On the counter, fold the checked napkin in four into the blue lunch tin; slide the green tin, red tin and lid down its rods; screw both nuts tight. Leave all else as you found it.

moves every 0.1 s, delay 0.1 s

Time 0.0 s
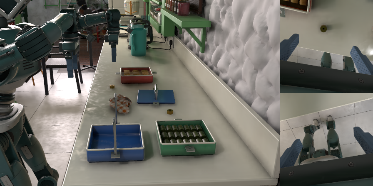C520 R430582544500600500505500400110e421539471 L464590638500600500505500400110e409550686

hold
R500497500 L500497500
R500490500e500491500 L500490500e500491500
R500482500e500482500 L500482500e500482500
R500478500e500478500 L500478500e500477500
R500481500e500480500 L500481500e500480500
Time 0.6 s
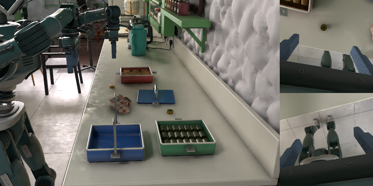C520 R430576544500600500505500400110e421535471 L464584638500600500505500400110e409546686

R500487500e500485500 L500487500e500485500
L500495500
hold
R500500500
hold
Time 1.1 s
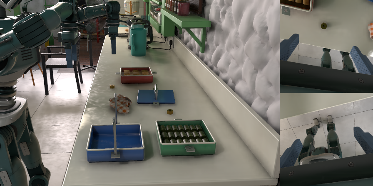C520 R430572544500600500505500400110e421530471 L464580638500600500505500400110e409540686

hold
R516504502503493501500 L499499479497507501500
R533508505506486503500 L498499458493514502500
R542510504508483504500 L498500448492517503500
R542509505508483503500 L498501448492517503500
R540509506508483502500e509512507 L496500449491517502500
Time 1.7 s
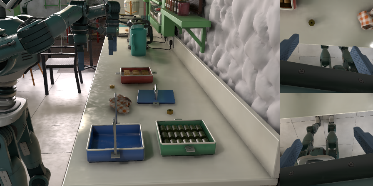C520 R441574546496600507521508403110e423535471 L463580625496600493490492401110e414541681

R540509506508483502500 L496499450491516501500
R541509506509483501500 L497499449491516500500
R538509505509484501500 L497500452491516500500
R524506503505490500500 L498500469494510500500e508500486
Le503498494
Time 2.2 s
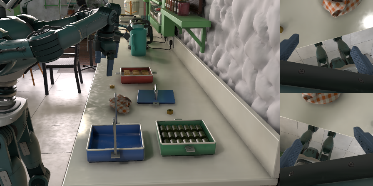C520 R462579549487597520549524416110e429542477 L462579598490597479461477411110e424543668

R500499501500500499500 L499499500
hold
hold
hold
R509518501497498498460 L507518499504493500460
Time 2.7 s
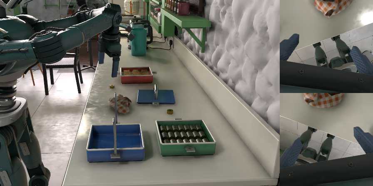C520 R464579549487597521551524418110e429543478 L461579596490597478458475412110e424543667

R519536502495495496460 L513537497507485500460
R524547502494493495460 L516547496509482500460
R525546501493494494460 L516546496509482499460
R523545501493494494460 L515545496509481498460
R522544502493494494460e509513518 L515544496508481497460
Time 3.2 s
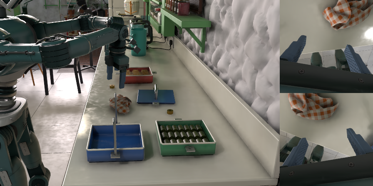C520 R473596550492599512559514420079e433549483 L467597594494599487480486403078e428548662

R523544502493494495464e508513519 L515544496508482497465
R522541502493494495500e508513520 L514541496507483497500
R514526501 L509526497504489498500
R505508500 L503509499
R500500500500500499500
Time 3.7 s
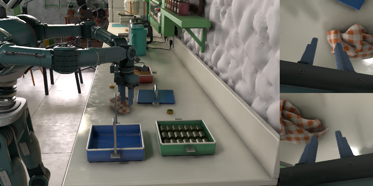C520 R484617551499600500567501426034e437556492 L474617592499600499510499401034e431555653

hold
R500502500 L501502500
R501512500 L501511500
R500522500 L501521499
R500524500 L501524499
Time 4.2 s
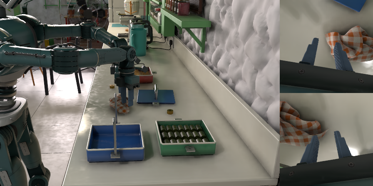C520 R484619551500600500567500426034e437557492 L475619592500600499511499401034e431556653

R500521500 L501521499
R500517500 L500517500
R500513500 L500513500
R500507500 L500508500
hold
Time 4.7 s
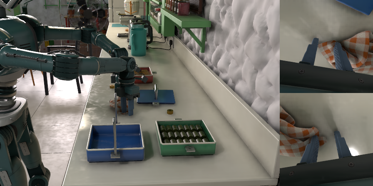C520 R484629551500600500567500426034e437562493 L475629592500600499511499401034e432561651

L500503500501500500500
hold
R500503499500500500466 L500502500501500500466
hold
hold
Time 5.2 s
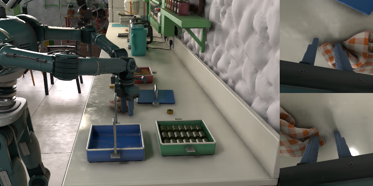C520 R484629551500600501567500426031e437562493 L475629592500600499511499401033e432561651

R501503499
hold
hold
L500502501
hold
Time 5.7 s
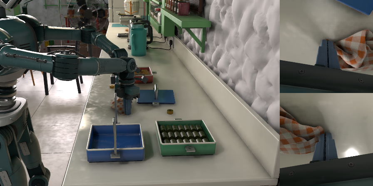C520 R484629551500600501567500426002e437562493 L475630591500600500511500401000e432561651

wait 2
L500493501500500501534
L500484501
L501474500
L501472499
L501480499
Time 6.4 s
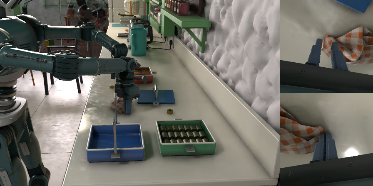C520 R484629551500600501567500426002e437562493 L475622592500600500510500401025e432558651

L500493500
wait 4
L501501500
hold
hold
hold
L497511499500504500500
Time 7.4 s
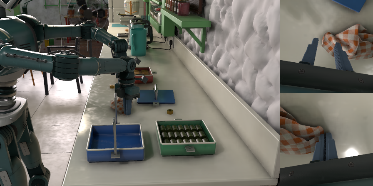C520 R484629551500600501567500426002e437562493 L475619592500600500510500401034e432556652

L494521498500507500500e500506500
L493523499500507500500
L496518498500505500500
L498516499500503500500
L499513500
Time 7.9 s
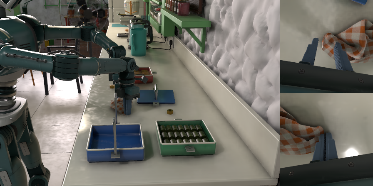C520 R484629551500600501567500426002e437562493 L473627591500600500502500400034e432559652

L500507501
hold
hold
hold
L501503501500500500466
hold
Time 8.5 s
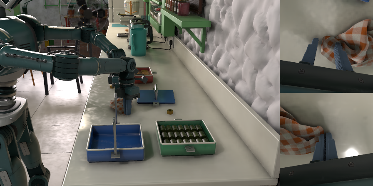C520 R484629551500600501567500426002e437562493 L472630591500600499500499400034e431560652

L500503501
hold
hold
hold
hold
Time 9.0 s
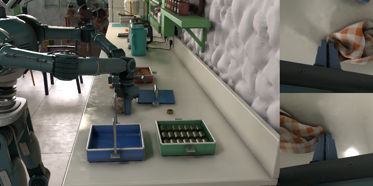C520 R484629551500600501567500426002e437562493 L472630591501600499500499400003e431560652

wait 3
R499489500 L500490500
R498475500500501500500 L498476501
R494464500500504500500 L495464501
R487461499500508500500 L489461502500499501500
R483459499500510500500 L487459503
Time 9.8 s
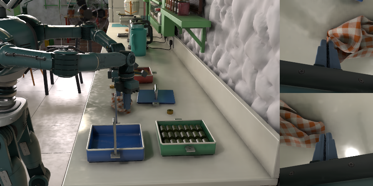C520 R483621551500600501565500424002e437558492 L471621591500600499500499400003e431556654

R482458498500511501500 L486458503500499500500
R481458499500511501500 L485458504
R479459499500511501500 L483459504500499501500
R478459498500512500500e493478490 L482460504
R478460498500512500500e493477492 L482461504501499501500
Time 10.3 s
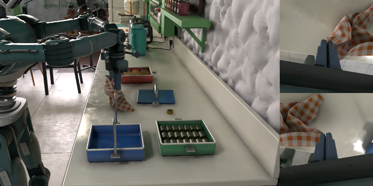C520 R473599550500600501550500413002e434547485 L464599593500600499502499400003e428545659

R476461498500512501500e492478492 L481461504
R475462498500512501500 L480462505500499500500
R474462498500511501500 L479463505
R473463498500511501500 L479463505500499501500
R472464498500512501500 L478463505500499501500e490479505
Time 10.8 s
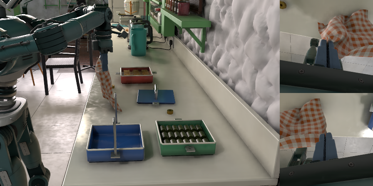C520 R460578549501600500530500405002e430536481 L453579596501600499503499400003e424535664

R471465498500512500500 L477465505
R467473497500512500500 L473473506500499500500
R465483497500512500500 L472483507
R477492498500508501500 L482492505500499501500
hold
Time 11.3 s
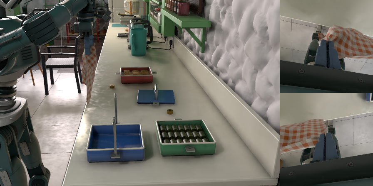C520 R444563547501600500509500400002e425528477 L440563599501600499505499400003e419527668

R500501500
hold
hold
hold
hold
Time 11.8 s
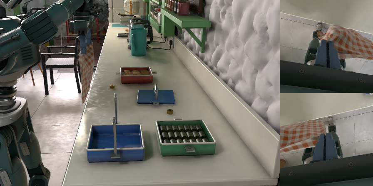C520 R442562547500600500506500400002e424528477 L439563599499600499505500400003e418526669

R501500500
hold
hold
hold
hold
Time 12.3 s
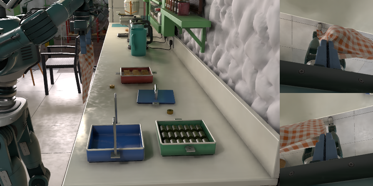C520 R442562547500600500506500400002e424528477 L439563599500600499505499400003e418527669

hold
hold
hold
hold
hold
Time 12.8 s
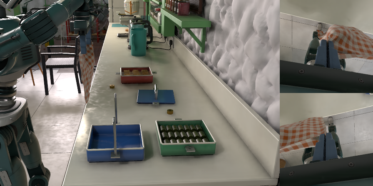C520 R442562547500600500506500400002e424528477 L439563599500600499505499400003e418527669

hold
hold
hold
hold
hold
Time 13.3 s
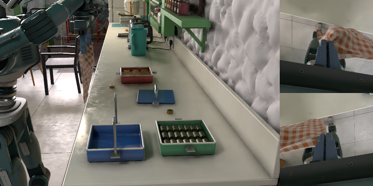C520 R442562547500600500506500400002e424528477 L439563599500600499505499400003e418527669

hold
hold
hold
hold
R512510501e502502501 L512510501
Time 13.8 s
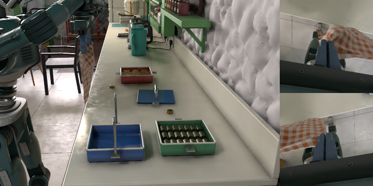C520 R442562547500600500506500400002e424528477 L439563599500600499505499400003e418527669

R525521501 L524520502
R532526502 L531526502501500500500
R532526501 L532525502
R530525501 L530524502
R529525501 L529524502
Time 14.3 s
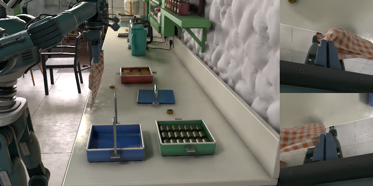C520 R455573548499600500506500400002e427532479 L452573600499600500505500400003e422532667

R529525502500501499500 L529526502
R530526501 L530527502
R529527501 L529526502500500499500e506509492
R528527501 L528526502
R527527501 L528527502
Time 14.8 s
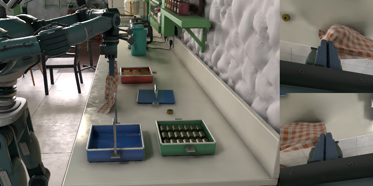C520 R470586549499600501505501400002e432540483 L467587601499600500505500400003e426539663

R527527501 L527528502
R523529501e506510511 L523528502
R516529500 L516528501
R502530500 L502530500
R489531499 L489531500
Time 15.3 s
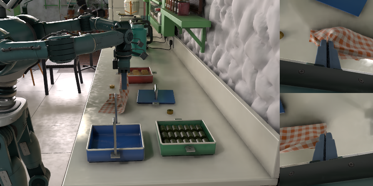C520 R482601549500600501505501400002e436546489 L478602601499600500505500400003e429546658

R479529498 L479528499
R473525498 L472525499
R468522498 L468523499
R468519498 L469520498
R480512499 L480511499
